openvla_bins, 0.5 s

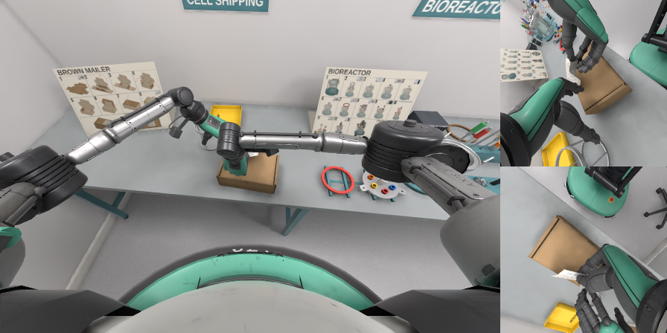R -17 -34 596, 13 -37 92, -9 92 39, 0, tips 16 39 124, 21 49 125, 5 48 124, -12 47 121, -28 49 109. L -118 -78 640, -10 42 90, -98 -22 -1, 96, tips 15 12 123, 21 -101 126, 4 -106 126, -13 -107 122, -28 -105 102. Base. Head 0 54. Camera 624, 0 -56 -83

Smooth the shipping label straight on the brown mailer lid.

128 150 137 128 128 128 0 128 128 128 128 128 128 128 128 128 128 128 128 128 128 128 135 130 130 128 128 128 255 128 128 128 128 128 128 128 128 128 128 128 128 128 128 128 128 128 128 128 128
